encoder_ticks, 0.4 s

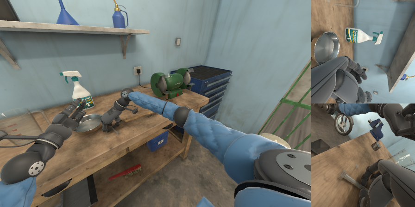R joints 77 24 -58 65 93 -72 -65, 648 -106 880, 19 7 -98, -4 100 6, 0, tips 17 33 107, 25 54 108, 6 44 71, -13 40 63. L joints 40 7 -28 107 31 -31 134, 618 -19 1098, 27 -78 57, -86 7 50, 30, tips 17 -23 124, 26 -70 125, 6 -70 125, -13 -40 67. Torso joints 279. Head -36 31. Camera 161 -54 1304, 69 -51 -52, -59 -81 0
2929,2326,1383,2793,3105,1234,1308,0,17,33,107,25,54,108,6,44,71,-13,40,63,2505,2122,1725,3265,2405,1695,3578,30,17,-23,124,26,-70,125,6,-70,125,-13,-40,67,279,1635,2400

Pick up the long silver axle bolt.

2932,2328,1384,2795,3106,1231,1310,0,18,37,106,25,51,107,6,44,66,-13,41,59,2505,2122,1725,3265,2405,1695,3578,30,17,-23,124,26,-70,125,6,-70,125,-13,-40,68,279,1635,2400
